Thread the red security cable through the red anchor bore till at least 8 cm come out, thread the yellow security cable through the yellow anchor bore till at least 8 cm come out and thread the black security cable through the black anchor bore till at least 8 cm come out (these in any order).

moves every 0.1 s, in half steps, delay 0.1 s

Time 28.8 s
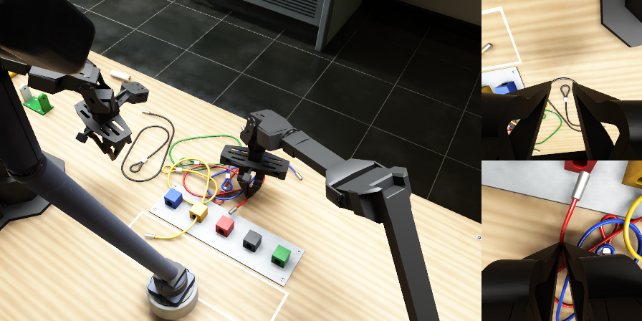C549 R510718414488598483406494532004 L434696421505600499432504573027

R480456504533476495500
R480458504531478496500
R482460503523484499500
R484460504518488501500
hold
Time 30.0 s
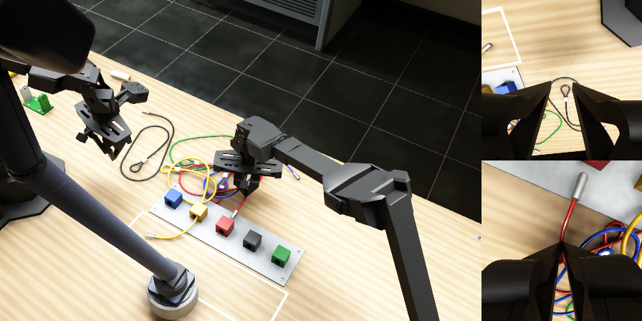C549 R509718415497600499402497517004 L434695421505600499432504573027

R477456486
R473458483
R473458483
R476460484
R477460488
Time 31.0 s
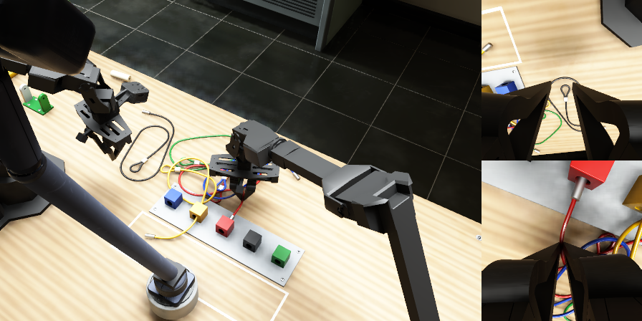C549 R507717411497600499402497518004 L434695421505600499432504573027

R473466483
R468466475
R463464468509500505500
R462464466509500505500
R464464467510504504500
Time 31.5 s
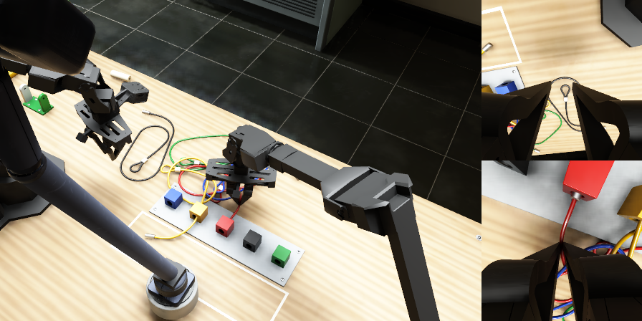C549 R505717408497600499402498519004 L434695421505600499432504573027

R468466470510508504500
R471466473512512503500
R472466475512512502500
R473466477512512502500
R474464480512508502500
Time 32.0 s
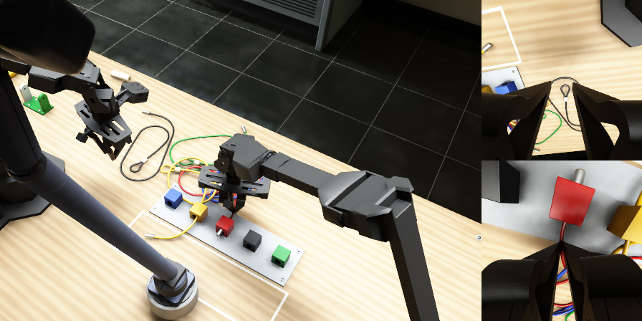C549 R501718402500600502404499528004 L434695421505600499432504573027

R479464485510506504500
R481464491
hold
R484466498507498506510
R484466498507498506500
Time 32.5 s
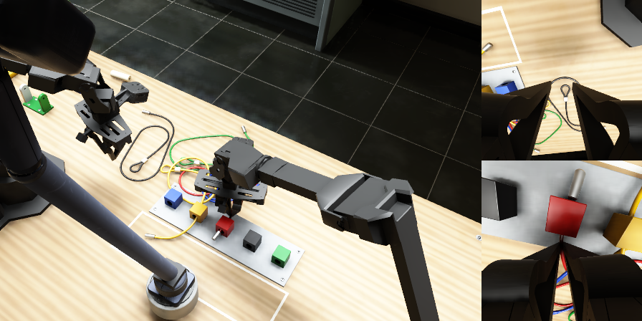C549 R501718401501600504405500531004 L434695421505600499432504573027

hold
hold
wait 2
R491446508508500508500 L506492504
R496426517 L509494501
R502400521 L524494490499498498500
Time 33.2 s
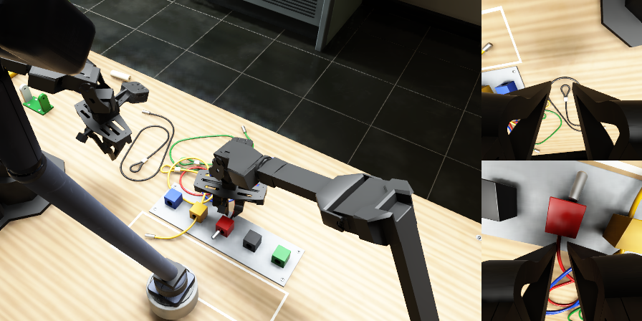C549 R500717400501600504405500531014 L434695421505600499432504573027

R509380522 L547496473496498500500
R534380507508498509500 L579498451491498499500
R559394486506496508500 L604502432489498500500
R589414464503494507500 L622504420487498501500
R609434449501492506500 L634506411486498502500
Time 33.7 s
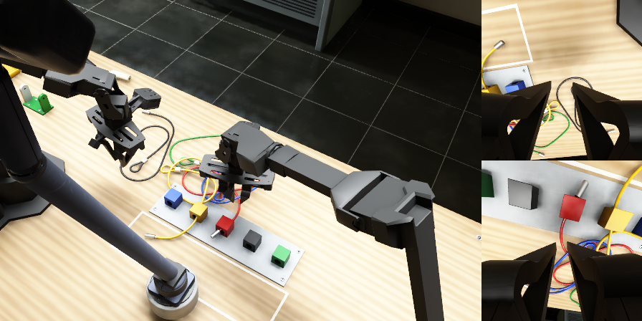C549 R505704400500600505404499529014 L442697416503600496430505571027

R619446443501492506500 L640506406484498503500
R624452439501492506500 L642508405484496503500
R626456433502492506500 L639506404484496503500
R627458431502492506500 L638504405484496503500
R625460432501492506500 L634500406484496504500
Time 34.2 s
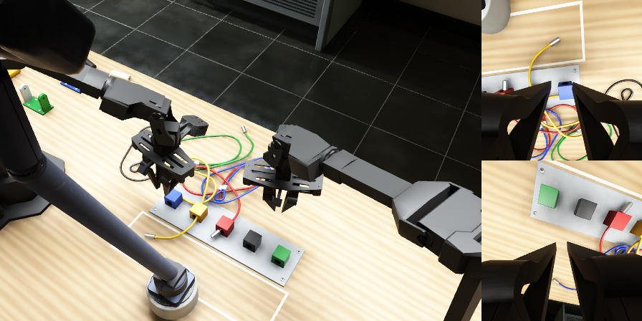C549 R529696387498600502403498522014 L469701398498599485428509569027

R624460434501492506500 L629500410484498504500
R624462434500492504500 L609508423486498502500
R622464433500494504500 L585518440489498500500
R609466439499494503500 L554526459493500499500
R589470449 L531526476
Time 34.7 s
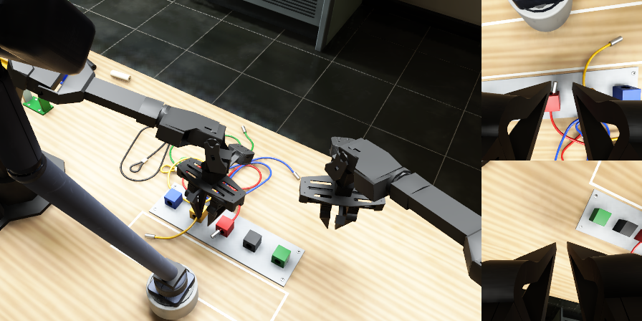C549 R551691375496600500401496516014 L489705384494597478426511566027

R562476463501496502500 L515516485497502497500
R537482475 L511504489
R519488488 L509496490
R508492494
hold
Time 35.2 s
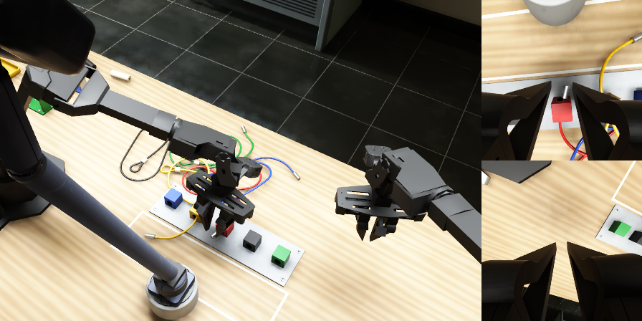C549 R564687367496600499401496514014 L492711382493597476426511566027

hold
hold
L506488493498504496500
L506494493501508497500
L504502494502510499500
L502510495503510501500
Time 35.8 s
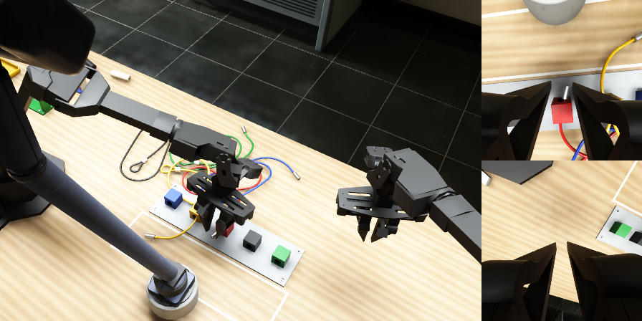C549 R564687367496600499401496514014 L492712382492597477427510567027

L500516500501508502500
L500520504501506502500
L502516506
L505512507
L505504507499500498500
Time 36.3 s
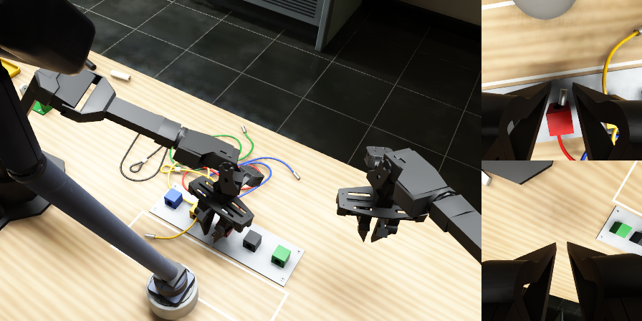C549 R564687367496600499401496514014 L491717383488597478429507570027

L505498507
hold
L506492504499498498473
hold
L506490504
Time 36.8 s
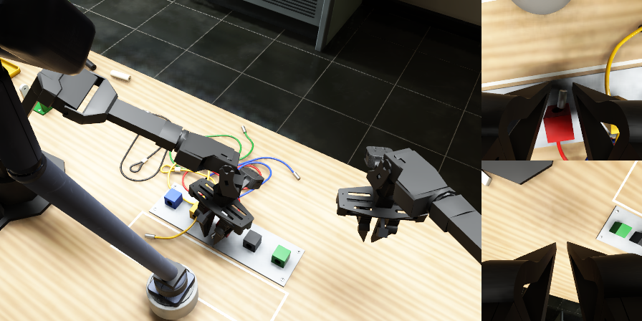C549 R564687367496600499401496514014 L491718383487597479430506571027

hold
L506488504498498496500
hold
hold
hold
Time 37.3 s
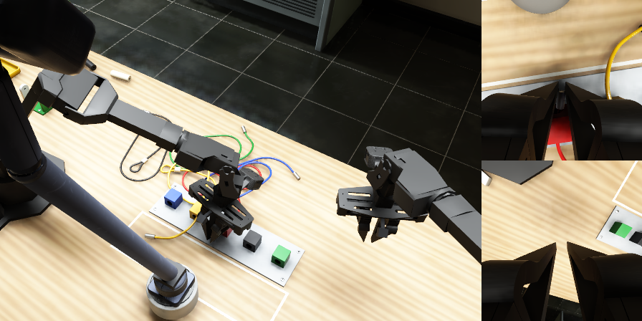C549 R564687367496600498401496514014 L491719383487597479429506571008

hold
L507484501
L504476494496500495500
L498468486493502494500
L484464478489508494500
L470458476483516492500
L450454480479528487500
L435452486475540482500
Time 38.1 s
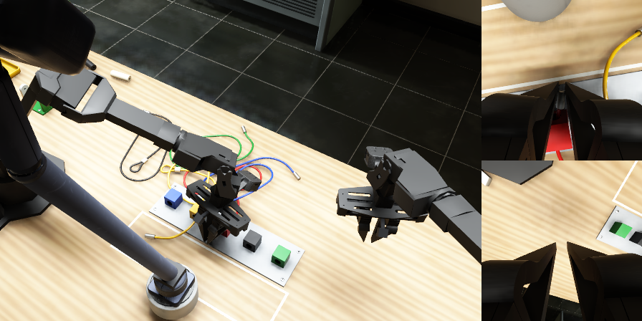C549 R564687367496600498401496514014 L487718381486596475433510574008

L422452490473548477500
L416452492472554475500
L412456496474552474500
L409462500478550474500
L405472506482544477500
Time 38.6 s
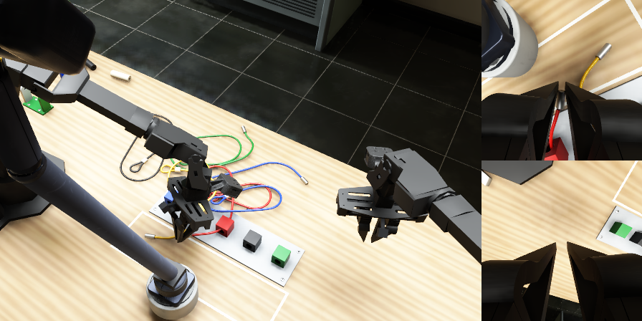C549 R564687367496600498401496514014 L473715380485592465462528588008

L401480512487540479500
L396486520490536481500
L393492524492536482500
L392498526492534482500
L394504526493534483500
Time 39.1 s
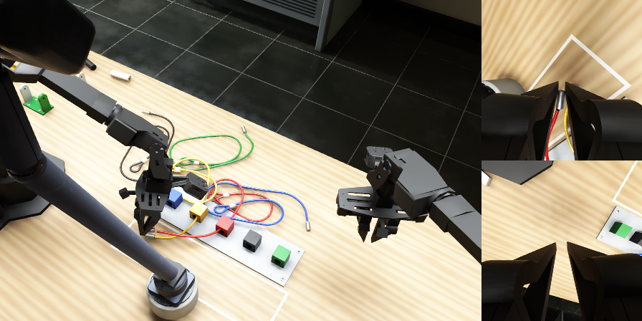C549 R564688367496600498401496514014 L451714384486591461496539592008

L399510523494532485500
L406514520495530487500
L423518518495524489500
L436516514497518493500
L456512510498512494500
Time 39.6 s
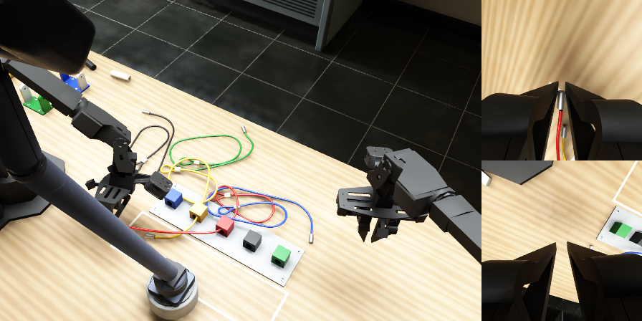C549 R564688367496600498401496514014 L435717388487591460517542589009

L472506505498508496518
hold
L492498501
hold
hold
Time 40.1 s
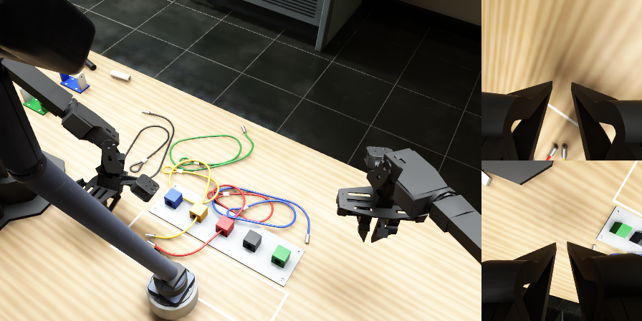C549 R564688367496600498401496514014 L429719389485591461522542588027

hold
hold
R484498513503514501500 L515476509
R463506526501528502503 L524458520499498494500
R440514543501552502500 L533436542
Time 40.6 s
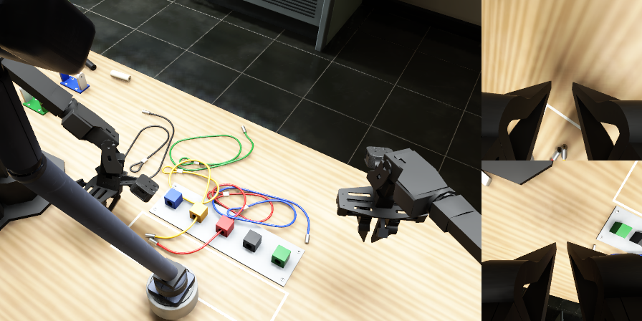C549 R563688367496600498402496518014 L429719390484591461523542588027

R421518555501568502506 L542420563502498490500
R411522562501586502500 L545414592506500489500
R404524565501596502500 L548414614512502486500
R398526567501600502500 L550422633517502484500
R394526567501602502505 L550432644519502483500
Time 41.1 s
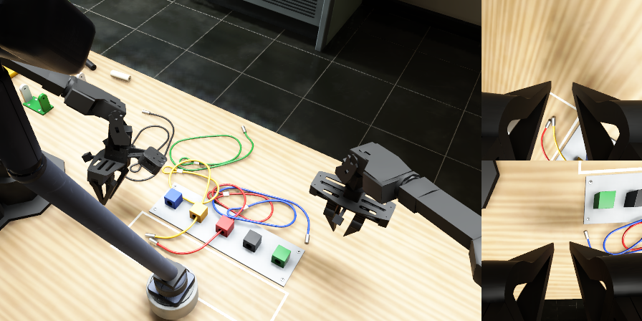C549 R551693375496600498421498561020 L434707402487592463524539589027

R393526570501602502500 L549448651522504484500
R395526571501600502500 L549464655522504486500
R404528565501590502500 L549486657523504488500
R418528557503576503500 L553500660522504486500
R437526542503554503500 L554508662522502486500
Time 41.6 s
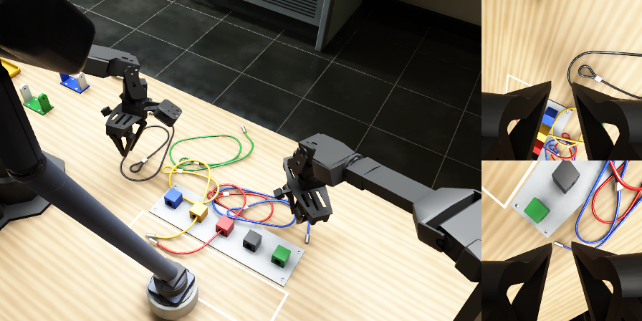C549 R531702389496600498488501599025 L443700433494597477530524592027

R456522530503534503503 L557510665523502484500
R473516518 L555514666524502485500
R486508508503508501500 L554516664524504485500
L552518654524504485500
R493494503 L548520638521502487500
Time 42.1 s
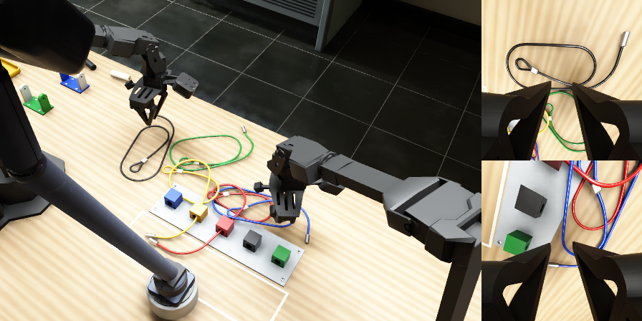C549 R526708392496600499508501600028 L452704460500599489533510594027

L538520605517502488500
L529518573
L518512542
L509506522
L504498514
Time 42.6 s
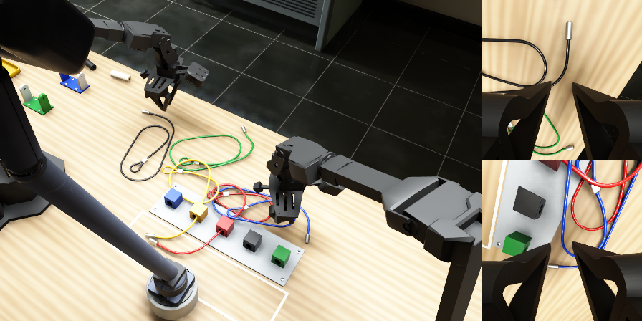C549 R526708392496600499509501600028 L458710478505600498535500594027

hold
hold
hold
R495508504501504502497 L501502506502512499500
R498522505501510502495 L500512504504528498496
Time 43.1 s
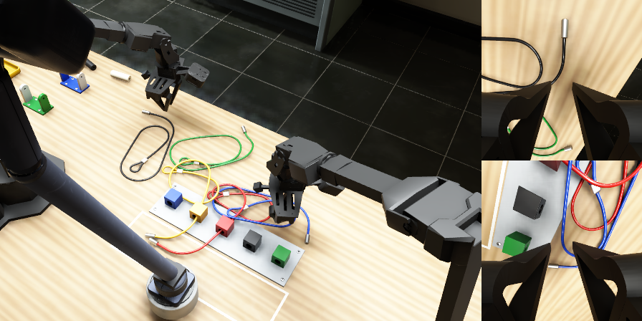C549 R526708392496600499509501600028 L458711479506600499535499594027

R501538506501514502500 L497526503504544498500
R502546504501514502500 L496534502504550498500
R502544506 L496540502504542498500
R504538505500508500500 L497540503503530497500
R504526505 L499534503
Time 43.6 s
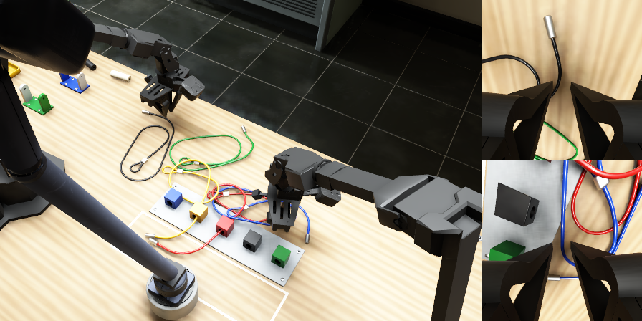C549 R525717393496600499515502599023 L458718479505600499562498579023

R502514506 L500524504501508497500
R502504506 L501512506
R502498506503502501477 L501504506501500497477
L501502506
hold
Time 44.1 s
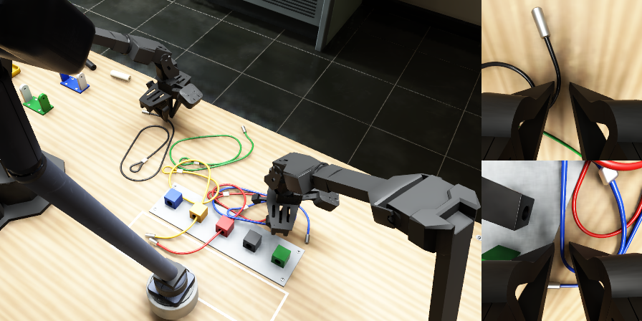C549 R525719393496600499516502599009 L458722479506600499565497576010

L500502504
hold
hold
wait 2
R505488517503490501500
R509484531505476502500
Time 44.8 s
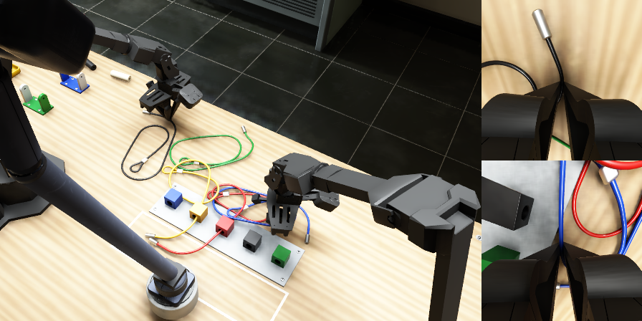C549 R525719393496600499516502599003 L458722479506600499565497576004

R518480553505454502500
R526476576508436503500
R529476594510418502500
R526480606510408502500
R516486609510404502500
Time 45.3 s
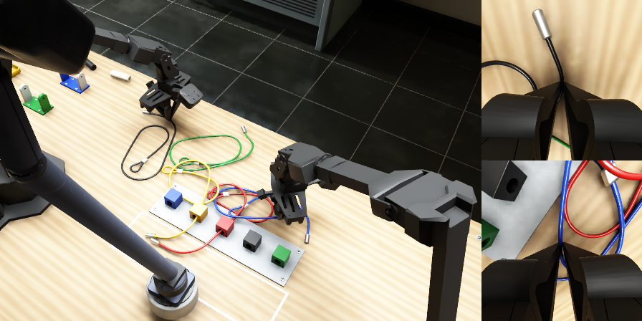C549 R530718402496600499475500597003 L458722479506600499565497576004

R505492604510408502500
R496496588507424501500
R492496573507442501500
R492492553507462501500
R494490537505478502520
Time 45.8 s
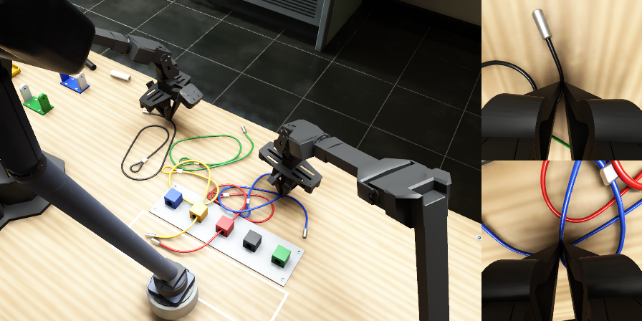C549 R531720417496600499429498570003 L458722479506600499565497576004

R498486527505490502500
hold
hold
hold
hold
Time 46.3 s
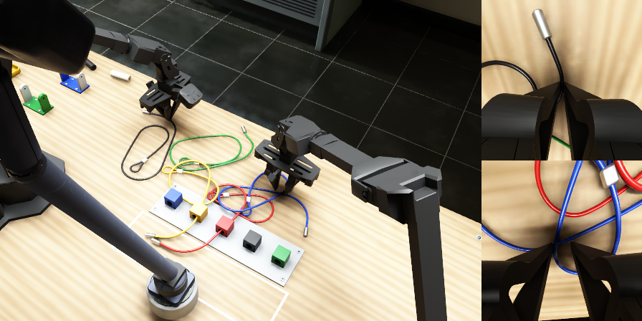C549 R530720420496600499422497563023 L458722479506600499565497576004

R495482519505494502500 L506476508503500497500
R487482525505488502500 L510448509504498494500
R477480534505482502500 L513420505504496494500
R472476540508476503500 L520390502505494491500
R470464541508476503500 L521366498504486490500
R474446537508478503500 L520352491502482490500
